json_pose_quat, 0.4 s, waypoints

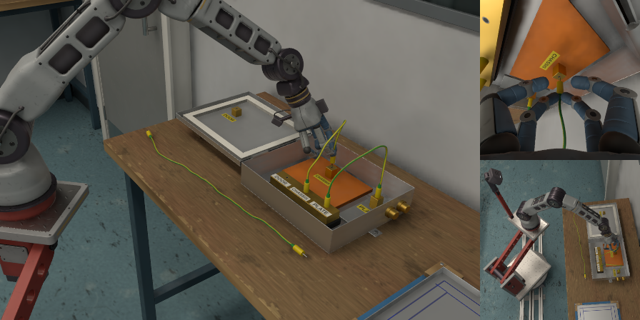R 513 -713 83, -4 -49 -87, 100 -9 0, 30, tips 18 -23 130, 18 23 131, -18 8 146, -18 -9 146. Base. Camera -618 -659 758, 84 12 -54, 15 -99 2
{"arm": {"position": [0.513, -0.713, 0.083], "rotation": [0.173, 0.713, 0.653, -0.188], "gripper": 0.030, "thumb": [0.018, -0.023, 0.130], "index": [0.018, 0.023, 0.131], "middle": [-0.018, 0.008, 0.146], "ring": [-0.018, -0.009, 0.146]}, "base": [0.000, 0.000, 0.000]}

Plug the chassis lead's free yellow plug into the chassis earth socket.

{"arm": {"position": [0.513, -0.716, 0.081], "middle": [-0.018, -0.015, 0.133], "ring": [-0.018, 0.015, 0.133]}}
